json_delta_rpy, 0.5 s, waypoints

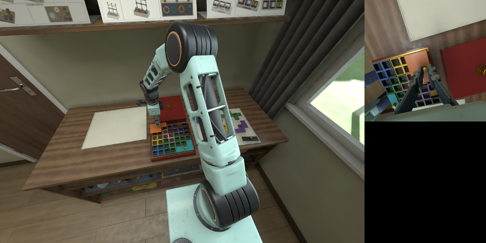R 519 188 122, 1 1 -100, 100 0 1, 14. Base. Camera -4 121 734, 63 -12 -77, -18 -98 0

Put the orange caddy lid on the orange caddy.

{"arm": {"position": {"x": 2.7, "y": -3.2, "z": -26.7}, "rotation": {"roll": 0.0, "pitch": 0.0, "yaw": -0.1}, "grip": 0.00}, "base": {"forward": -0.4, "left": 0.0, "turn_left": 0.0}}
